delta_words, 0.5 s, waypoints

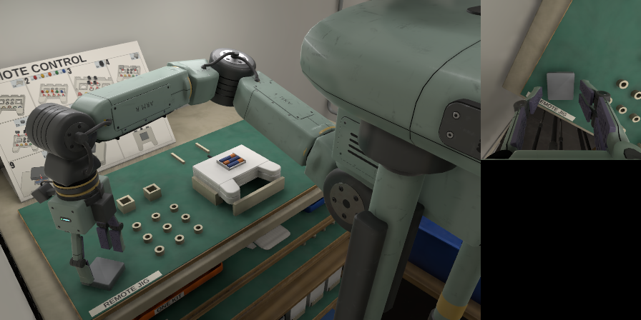R -250 492 471, 0 100 0, 28 0 96, 65. Base. Camera 551, -1 53 85, 100 1 0

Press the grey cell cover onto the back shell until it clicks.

R left 1 down 23 B500500500
